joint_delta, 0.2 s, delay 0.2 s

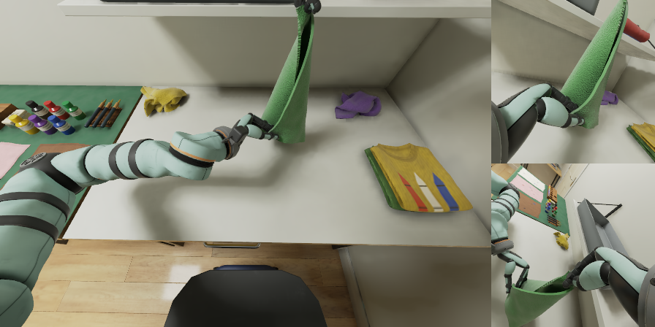R joints 120 63 -57 90 137 -99 41, 535 -89 1144, 0 0 -100, 61 79 0, 0, tips 7 42 102, 16 26 98, 3 47 107. L joints 73 45 -57 130 39 -69 152, 489 -65 931, 8 -90 -44, -100 -8 0, 0, tips 13 -31 106, 19 -44 106, 4 -44 106. Torso joints 132. Base. Head 0 41. Camera 220 0 1223, 53 0 -85, 0 -100 0

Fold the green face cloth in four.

R500500500500500500499500t512533476i499490492m501480489 L500500500500500500500499t502477492i498515494m500507496 B500500500 E500500
